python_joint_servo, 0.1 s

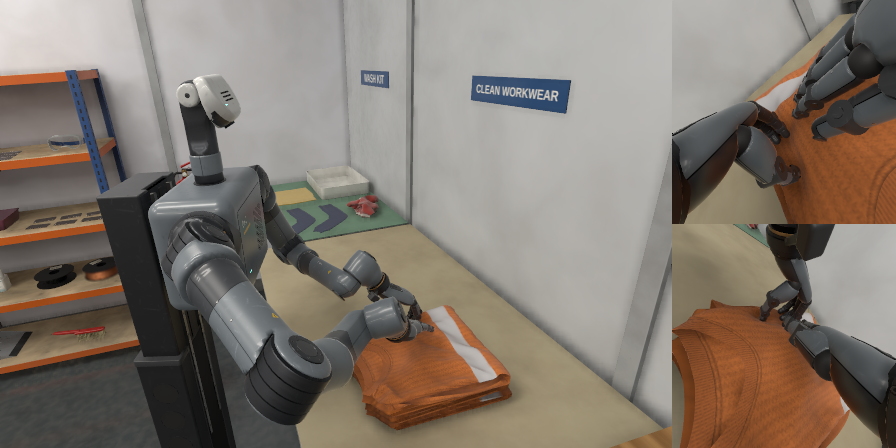R joints 52 63 -86 123 36 -31 33, 462 -42 100, 4 4 -100, 51 86 5, 28, tips 58 103 74, 33 143 96, 6 153 102, -22 144 97. L joints 11 30 -50 117 -7 -86 72, 478 99 85, 0 -1 -100, -97 -24 0, 46, tips 17 -16 124, 26 -78 125, 6 -78 125, -15 -78 121. Torso joints 733. Base. Camera 358 -856 791, -4 92 -38, 100 2 -6
right.servo_j([0.911, 1.100, -1.508, 2.144, 0.621, -0.548, 0.583])
right.gripper.move(0.028)
right.move_thumb(0.058, 0.103, 0.074)
right.move_index(0.033, 0.143, 0.096)
right.move_middle(0.006, 0.153, 0.102)
right.move_ring(-0.022, 0.144, 0.097)
left.servo_j([0.184, 0.531, -0.876, 2.042, -0.131, -1.500, 1.250])
left.gripper.move(0.046)
left.move_thumb(0.017, -0.016, 0.124)
left.move_index(0.026, -0.078, 0.125)
left.move_middle(0.006, -0.078, 0.125)
left.move_ring(-0.015, -0.078, 0.121)
torso.move(0.733)
base.move(0.000, 0.000, 0.000)

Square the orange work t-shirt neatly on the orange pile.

right.servo_j([0.883, 1.093, -1.500, 2.129, 0.592, -0.530, 0.591])
right.move_index(0.033, 0.142, 0.096)
right.move_middle(0.006, 0.152, 0.102)
left.servo_j([0.184, 0.531, -0.876, 2.038, -0.128, -1.499, 1.250])
left.move_thumb(0.018, -0.015, 0.124)
left.move_index(0.026, -0.077, 0.126)
